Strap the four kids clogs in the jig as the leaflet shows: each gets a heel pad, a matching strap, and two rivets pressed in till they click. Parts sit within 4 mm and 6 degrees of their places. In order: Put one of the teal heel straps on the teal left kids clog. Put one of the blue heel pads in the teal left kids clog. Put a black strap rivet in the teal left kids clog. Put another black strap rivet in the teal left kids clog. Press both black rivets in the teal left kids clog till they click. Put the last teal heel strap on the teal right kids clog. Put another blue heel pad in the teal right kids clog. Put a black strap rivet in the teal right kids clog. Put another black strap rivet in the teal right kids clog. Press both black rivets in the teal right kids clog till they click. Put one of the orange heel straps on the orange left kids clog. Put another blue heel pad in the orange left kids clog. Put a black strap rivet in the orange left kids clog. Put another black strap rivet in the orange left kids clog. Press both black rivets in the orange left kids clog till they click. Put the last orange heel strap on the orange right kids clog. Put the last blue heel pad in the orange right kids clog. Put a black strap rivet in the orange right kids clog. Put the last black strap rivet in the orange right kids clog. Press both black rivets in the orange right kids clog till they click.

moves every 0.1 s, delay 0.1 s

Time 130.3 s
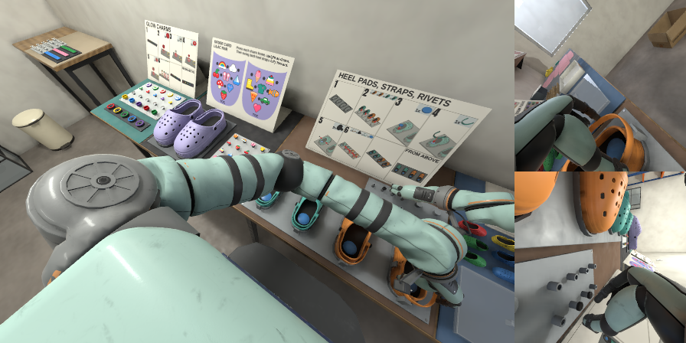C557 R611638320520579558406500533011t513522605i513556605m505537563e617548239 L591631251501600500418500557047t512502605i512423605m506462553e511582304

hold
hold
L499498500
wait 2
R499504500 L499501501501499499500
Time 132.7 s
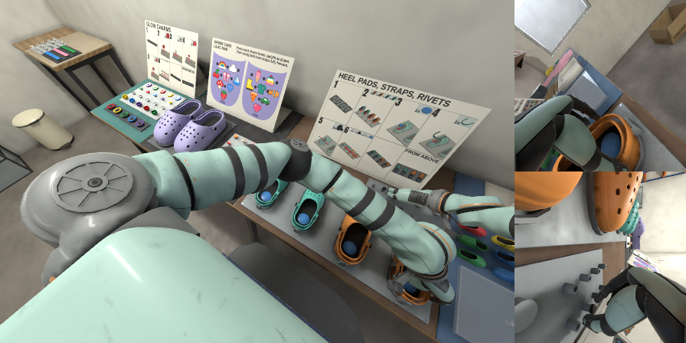C556 R611643320520579558406500533009t513524605i513555605m505537563e616553240 L591636251502600501417501556048t512502605i512422605m506462553e513575306

Rt500505500i500496500 Lt500502500i500499500
Rt500505500 Li500498500
Rt500500499i500496501 Lt500502500i500497500
Rt500499499i500496500 Lt500504500i500493500m500501503
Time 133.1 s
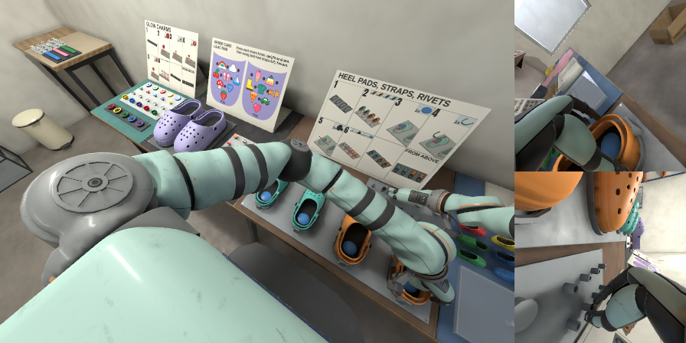C556 R611643320520579558406500533003t513528605i513551605m505537562e616553240 L591636251502600501417501556051t512505604i512421605m506462553e513575306

Rt500504499i500499499 Lt501502500i501495500m500500505
Rt501509498i501496498m501500498 Lt501500500m500500505
Rt501510498m501500497 Lm500500505
R499496499i501496499 L499494500i500499500m500501504e502494501
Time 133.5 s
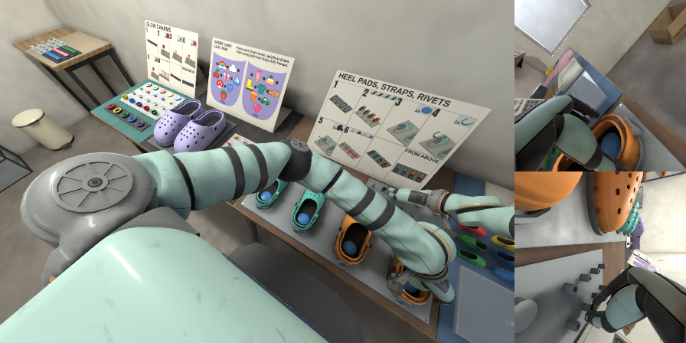C556 R611643320521579558406500533002t513529604i513550605m505537562e616553240 L591636251502600501417501556055t513507604i513417606m506462558e513575306

R499490499t500507498m500500497 L499487499m500501504e505484504
R498485500i500495498m500500497 L498480499e506479506
R498482500i500494498 L498475500e504480506
R499484500t501505499m500500497 L498478500
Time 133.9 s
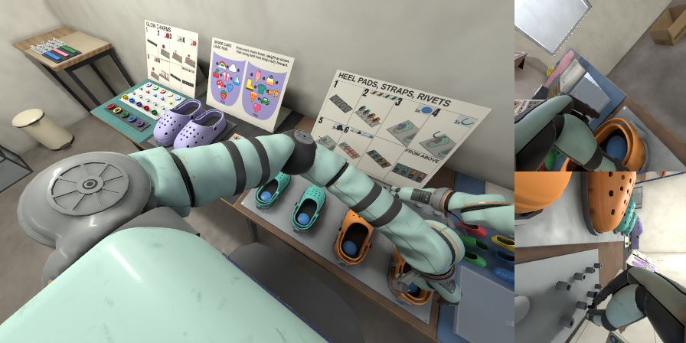C557 R611640320521579558406500533001t512530604i513551605m506537558e617550240 L591631251502600502417501556054t513506604i513415605m506464562e515569308

R499492499 L499489500
hold
hold
hold
